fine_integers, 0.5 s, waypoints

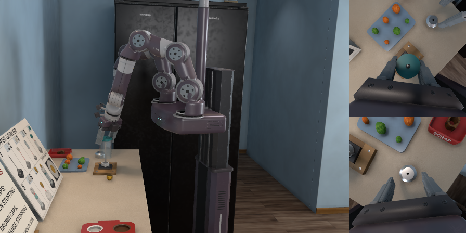R 360 -278 949, 34 20 -92, 50 -86 -1, 72. L 377 -51 1024, 16 -36 -92, -91 -41 0, 55. Base. Camera 608 1653 1456, -31 -93 -18, -95 31 4
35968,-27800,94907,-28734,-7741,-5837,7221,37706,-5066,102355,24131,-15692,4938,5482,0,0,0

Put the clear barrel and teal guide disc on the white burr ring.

36199,-27640,94096,-28734,-7745,-5836,7221,37684,-5002,101552,24135,-15691,4955,4258,-21,9,0
